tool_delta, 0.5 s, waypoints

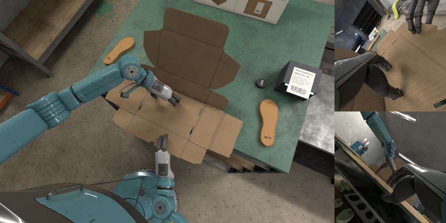R -73 700 115, 3 64 77, 2 -77 64, 32, tips 15 24 124, 21 71 125, 4 70 125. L -67 690 293, 5 100 8, -93 1 38, 72, tips 15 -2 124, 21 -89 125, 4 -89 125. Base. Camera 707, -8 94 33, 100 8 0

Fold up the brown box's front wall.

R498512495503500500501t500500500i500500500m500500500 L501502510501500500485t500495501i500500501m500500500 B500500500
